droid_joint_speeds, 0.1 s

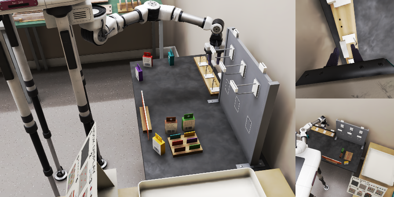R joints -33 90 103 66 85 79 66, 878 6 832, 0 0 -100, -99 14 0, 38. Torso joints 653. Base. Camera 173 -1351 1769, 17 76 -62, 97 -26 -5

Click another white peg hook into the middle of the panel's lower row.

[0.01, -0.04, 0.02, -0.02, 0.02, -0.03, 0.01, 0.66, 0.000, 0.000, 0.000, 0.00]
